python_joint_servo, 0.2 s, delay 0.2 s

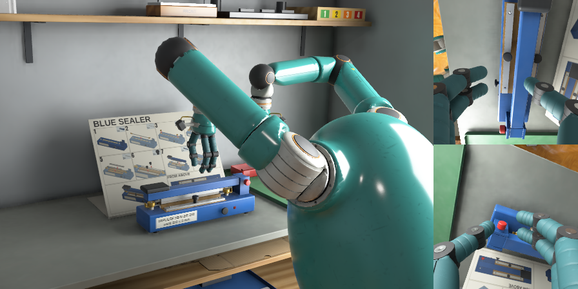R joints 125 70 -82 122 114 -86 -16, 386 -135 181, 0 1 -100, -7 100 1, 26, tips 0 -22 146, 12 21 147, -12 21 147. L joints 144 42 -109 92 -55 72 49, 476 17 176, 4 3 -100, 95 -31 3, 44, tips 0 31 145, 12 -30 146, -12 -29 146. Torso joints 433. Base. Camera -426 1056 578, 61 -75 -24, -77 -64 2
right.servo_j([2.188, 1.219, -1.432, 2.123, 1.988, -1.500, -0.283])
right.gripper.move(0.026)
right.move_thumb(0.000, -0.022, 0.146)
right.move_index(0.012, 0.021, 0.147)
right.move_middle(-0.012, 0.021, 0.147)
left.servo_j([2.507, 0.728, -1.897, 1.612, -0.957, 1.261, 0.848])
left.gripper.move(0.044)
left.move_thumb(0.000, 0.031, 0.145)
left.move_index(0.012, -0.030, 0.146)
left.move_middle(-0.012, -0.029, 0.146)
torso.move(0.433)
base.move(0.000, 0.000, 0.000)

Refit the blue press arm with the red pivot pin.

finish()
